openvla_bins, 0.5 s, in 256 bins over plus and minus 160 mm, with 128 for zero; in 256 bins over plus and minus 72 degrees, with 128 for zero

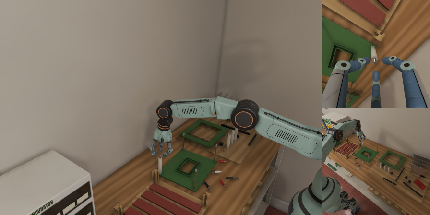R -6 226 1309, -12 86 49, -83 -35 42, 36, tips 0 -26 146, 22 13 147, -23 13 147. Base. Camera 1739, 2 -90 -44

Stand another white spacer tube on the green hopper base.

179 88 139 125 143 135 65 128 128 128 128 128 128 128 128 128 128 128 128
